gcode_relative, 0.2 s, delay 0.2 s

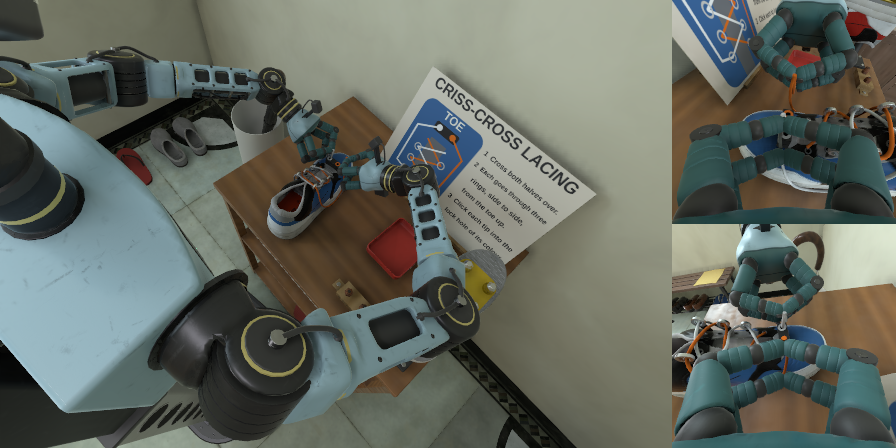R 531 -30 96, 2 84 -54, 98 -12 -16, 0, tips 19 -5 109, 19 6 109, -19 5 109, -19 -5 109. L 535 20 84, 4 -88 -48, -98 -13 15, 0, tips 19 5 108, 19 -6 109, -19 -5 108, -19 5 108. Base. Camera 87 -280 820, 38 21 -90, 63 -77 9

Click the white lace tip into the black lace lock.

T2 G91 G1 X0.4 Y0.7 Z-0.7
